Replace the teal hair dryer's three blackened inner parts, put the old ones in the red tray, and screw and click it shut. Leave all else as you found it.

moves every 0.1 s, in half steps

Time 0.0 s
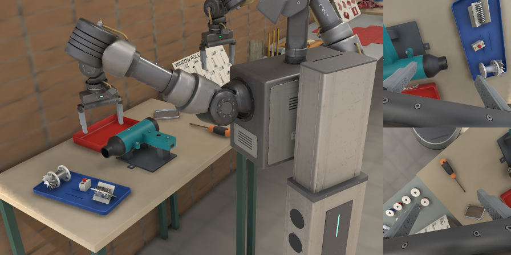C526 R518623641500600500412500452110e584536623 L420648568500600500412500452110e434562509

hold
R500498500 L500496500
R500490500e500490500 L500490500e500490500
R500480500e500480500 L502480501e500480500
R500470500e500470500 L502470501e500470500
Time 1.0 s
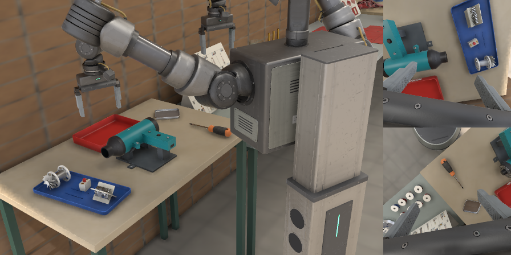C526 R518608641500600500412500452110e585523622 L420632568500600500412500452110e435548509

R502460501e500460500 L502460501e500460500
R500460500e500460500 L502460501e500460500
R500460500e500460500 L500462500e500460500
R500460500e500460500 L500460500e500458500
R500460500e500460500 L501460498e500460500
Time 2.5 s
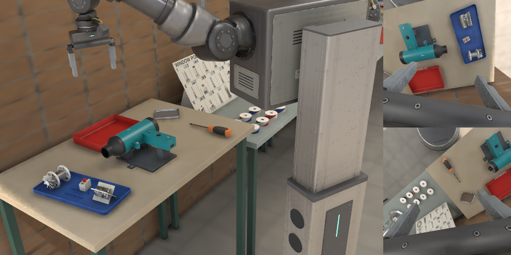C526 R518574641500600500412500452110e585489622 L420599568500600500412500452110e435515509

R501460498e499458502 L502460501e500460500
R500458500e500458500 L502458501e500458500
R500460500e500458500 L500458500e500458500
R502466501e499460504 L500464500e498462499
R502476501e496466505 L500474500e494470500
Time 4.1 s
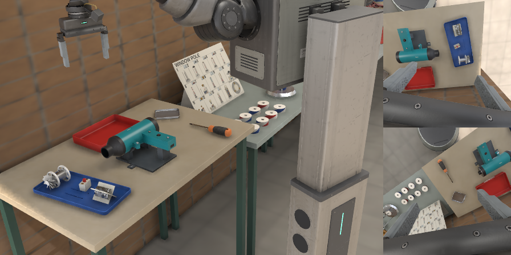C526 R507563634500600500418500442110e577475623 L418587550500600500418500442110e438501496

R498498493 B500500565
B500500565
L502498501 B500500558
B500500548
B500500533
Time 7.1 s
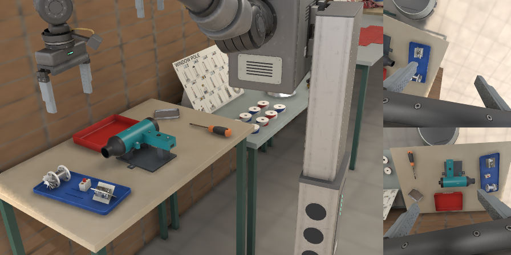C526 R464563596500600500455500411110e529475619 L425588479500600502452502412110e471502438

L498508487506512500500
L496512484509514498500
L499514483511516499500e511518476
L499518483512520501500e514522473
L497520480514524502500e513530470
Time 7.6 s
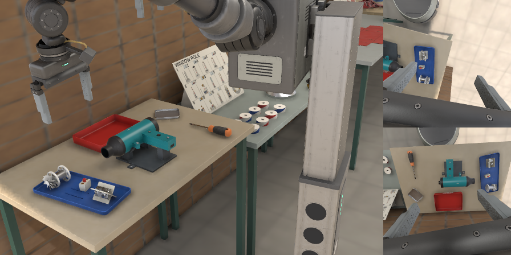C526 R464563596500600500455500411110e529475619 L425592474501599512439510421110e474508432

L497524480516526503500e513536469
L497528482518528503500
L498532485519530506500
L498538487521534508500
L499542489520538510500
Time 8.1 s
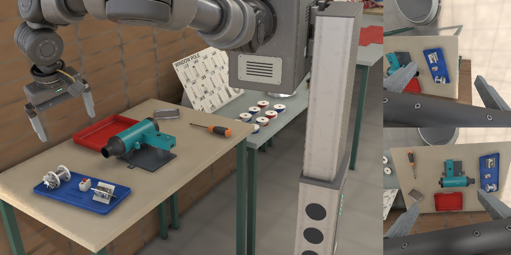C526 R464563596500600500455500411110e529475619 L424600470503596529418519445110e477520423

L497546495522540511500
L498552501525542514500
L498556508526546518500e503572476
L498560514525548522500e499576481
L498564522526550524500e496578486
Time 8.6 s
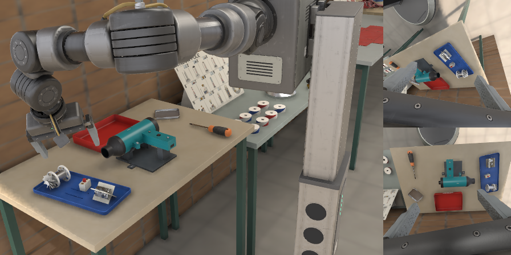C526 R464563596500600500455500411110e529475619 L423614471505588547402514483110e478538417

L497564532526550526500e489578495
L496564541527552529500e484578499
L495564551528554533500
L495564559527556537500e475578515
L497562566526556539500e472574523
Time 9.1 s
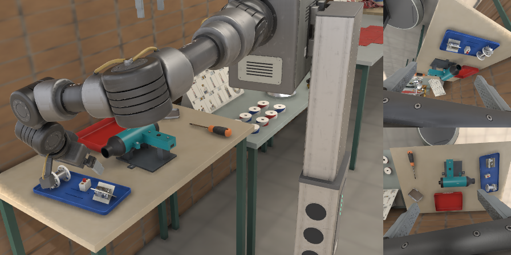C526 R464563596500600500455500411110e529475619 L422633485511574567410480537110e473559418

L494558575527556541500e468570532
L497556580527556543500e464564537
L499552587528558548500e458560544
L499548589527558550500e458556550
L499542594526558552500e456548556
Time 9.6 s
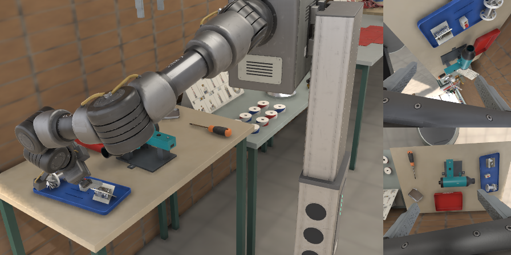C526 R464563596500600500455500411110e529475619 L422646505520563575451440563110e462577429

L501536594526556554500e454540557
L502532592526556554500e455532562
L502526592526556554500e455526566
L502522592525556555500e455518568
L501518588523554555500e457510569
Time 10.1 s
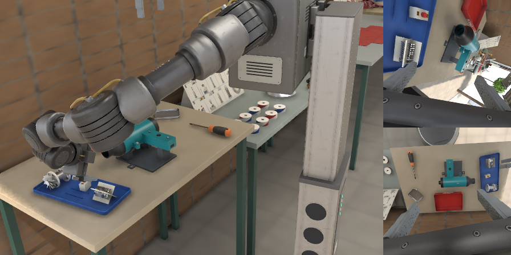C526 R464563596500600500455500411110e529475619 L422655533532556576528417549110e450585447

L501514582523554555500e459504569
L500510577522552552500
L500508571521550550500
L499504566521550550500
L498502558519548549500
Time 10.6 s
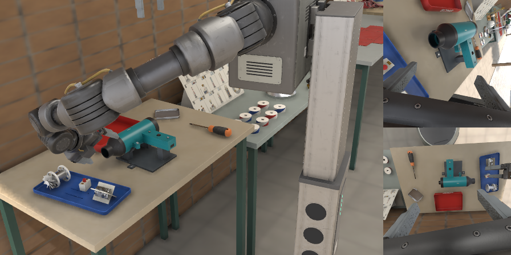C526 R464563596500600500455500411110e529475619 L422657552541559570578438507110e440585466

L495500553517546547500
L494498548517544542500
L493496544515542540500
L491496537514538537500
L490494533511536533500
